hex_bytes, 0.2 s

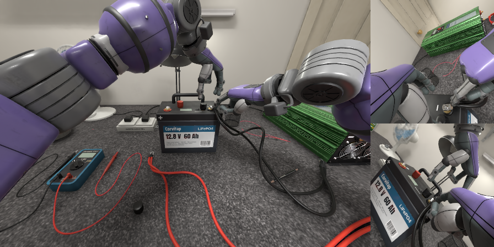R 144 169 350, -1 92 39, -47 -35 81, 0, tips 33 78 94, 29 110 121, 5 41 64, -10 37 59. L 82 111 418, 0 100 3, -79 2 -61, 66, tips 15 -8 125, 23 -88 126, 6 -89 125, -10 -40 66. Base. Head 0 29. Camera 348, 0 48 88, 100 0 0

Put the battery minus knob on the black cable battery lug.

800800800800800800FFF8008008008008008008008008008008008007F58108197F581270A8A68007937FF80084D800800861800800800800800800800800800
